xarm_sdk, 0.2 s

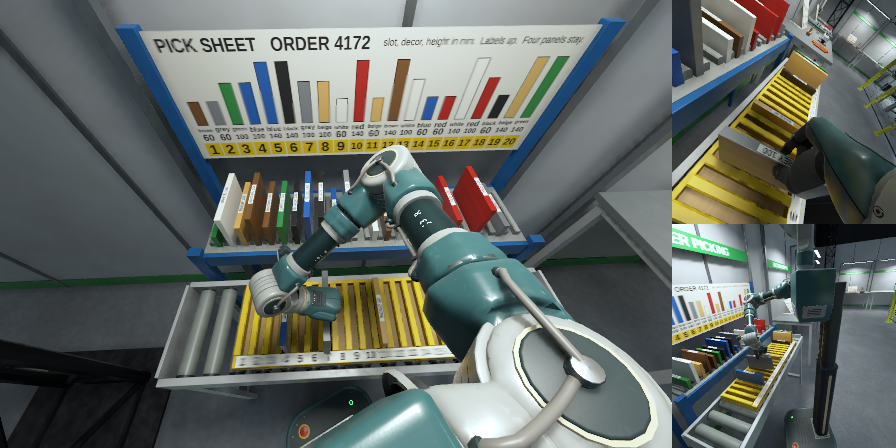R 342 -113 921, 11 -5 -99, -40 -92 1, 4, tips 15 33 124, 16 59 126, 7 45 63, -11 43 56, -22 41 51. Base. Head -26 52. Camera 121 -36 1577, 55 -27 -79, -44 -90 0
arm.set_servo_cartesian([342.5, -113.2, 921.0, 179.7, -7.2, -23.4])
arm.set_gripper_position(37)
arm.move_thumb(15.3, 33.0, 123.9)
arm.move_index(15.6, 58.9, 125.7)
arm.move_middle(6.6, 45.4, 63.1)
arm.move_ring(-10.5, 42.7, 56.2)
arm.move_little(-21.9, 41.4, 51.0)
base.move(0.0, 0.0, 0.0)
head.move(-26.1, 52.1)

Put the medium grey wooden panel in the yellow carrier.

arm.set_servo_cartesian([341.1, -114.5, 914.6, 178.4, -7.1, -23.7])
arm.set_gripper_position(0)
arm.move_thumb(20.3, 70.1, 104.8)
arm.move_index(24.0, 20.3, 103.5)
arm.move_ring(-10.8, 43.0, 55.9)
arm.move_little(-21.4, 41.3, 50.9)
head.move(-25.9, 52.0)
